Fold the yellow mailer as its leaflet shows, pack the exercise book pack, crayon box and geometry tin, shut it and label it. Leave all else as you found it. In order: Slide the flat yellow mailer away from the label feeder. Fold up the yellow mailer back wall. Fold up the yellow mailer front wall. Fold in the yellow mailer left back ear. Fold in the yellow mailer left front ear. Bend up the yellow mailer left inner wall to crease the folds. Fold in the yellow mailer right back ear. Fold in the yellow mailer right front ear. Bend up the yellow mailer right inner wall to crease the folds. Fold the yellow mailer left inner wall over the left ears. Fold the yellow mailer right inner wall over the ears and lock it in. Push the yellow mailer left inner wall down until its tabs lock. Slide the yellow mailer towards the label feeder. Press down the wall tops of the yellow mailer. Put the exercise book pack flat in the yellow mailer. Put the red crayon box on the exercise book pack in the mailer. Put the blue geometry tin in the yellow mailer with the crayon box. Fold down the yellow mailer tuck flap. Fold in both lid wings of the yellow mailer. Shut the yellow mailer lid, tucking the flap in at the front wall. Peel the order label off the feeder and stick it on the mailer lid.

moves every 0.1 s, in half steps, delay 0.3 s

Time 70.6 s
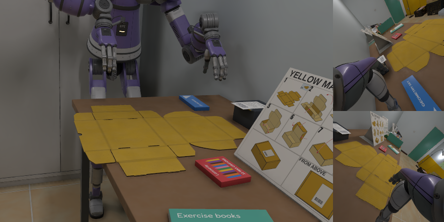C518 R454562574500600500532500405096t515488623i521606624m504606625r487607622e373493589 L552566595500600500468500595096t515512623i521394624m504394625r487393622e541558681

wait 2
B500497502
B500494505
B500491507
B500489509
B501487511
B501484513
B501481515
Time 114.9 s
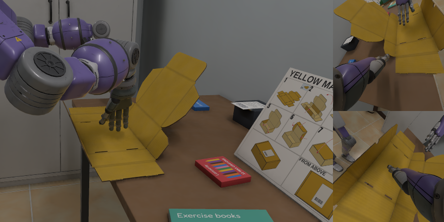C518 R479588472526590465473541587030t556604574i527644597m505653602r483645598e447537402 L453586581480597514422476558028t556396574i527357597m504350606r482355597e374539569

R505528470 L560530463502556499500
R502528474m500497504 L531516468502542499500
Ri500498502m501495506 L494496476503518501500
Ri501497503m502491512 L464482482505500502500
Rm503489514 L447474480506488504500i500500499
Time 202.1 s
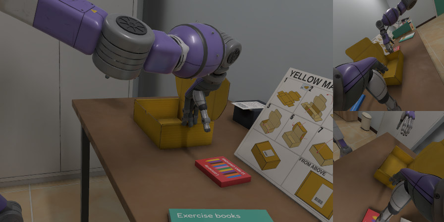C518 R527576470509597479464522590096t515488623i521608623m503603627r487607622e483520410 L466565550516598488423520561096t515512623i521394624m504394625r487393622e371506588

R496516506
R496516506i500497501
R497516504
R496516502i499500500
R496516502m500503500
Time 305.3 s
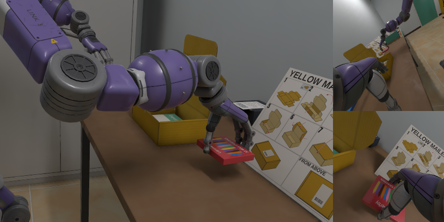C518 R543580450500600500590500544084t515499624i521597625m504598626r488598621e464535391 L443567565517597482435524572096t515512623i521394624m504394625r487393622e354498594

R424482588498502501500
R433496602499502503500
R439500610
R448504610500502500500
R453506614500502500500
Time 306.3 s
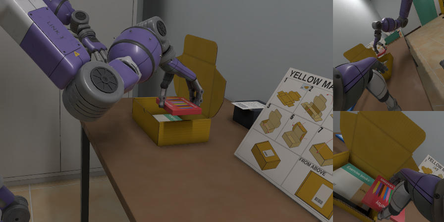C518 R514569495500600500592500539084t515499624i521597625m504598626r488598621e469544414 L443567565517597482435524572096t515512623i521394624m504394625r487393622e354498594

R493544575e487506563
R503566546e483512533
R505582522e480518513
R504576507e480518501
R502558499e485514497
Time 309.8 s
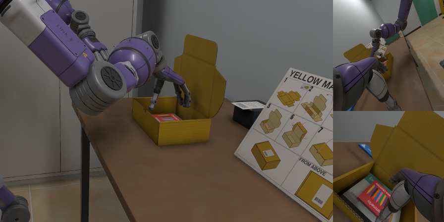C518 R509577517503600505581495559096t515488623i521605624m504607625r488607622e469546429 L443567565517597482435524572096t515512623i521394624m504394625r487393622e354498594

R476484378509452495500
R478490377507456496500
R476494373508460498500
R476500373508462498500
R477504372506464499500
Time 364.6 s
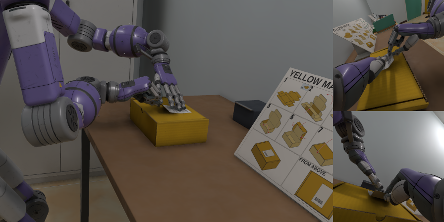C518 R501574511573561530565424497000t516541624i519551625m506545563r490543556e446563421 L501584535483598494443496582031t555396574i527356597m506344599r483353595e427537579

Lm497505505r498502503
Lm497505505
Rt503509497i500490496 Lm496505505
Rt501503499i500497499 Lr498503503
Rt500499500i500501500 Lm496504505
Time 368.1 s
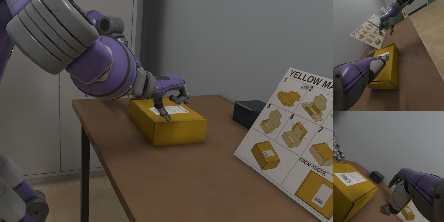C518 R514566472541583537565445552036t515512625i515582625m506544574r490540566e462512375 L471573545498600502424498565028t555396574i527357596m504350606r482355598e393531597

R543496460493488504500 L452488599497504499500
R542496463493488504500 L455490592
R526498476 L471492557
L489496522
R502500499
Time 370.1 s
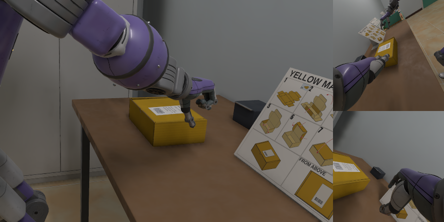C518 R528565459532588535559453565036t515512625i515582625m506544574r490540566e462499372 L456569577500600500427500568030t555396574i527357596m504346602r482355598e370503605

done
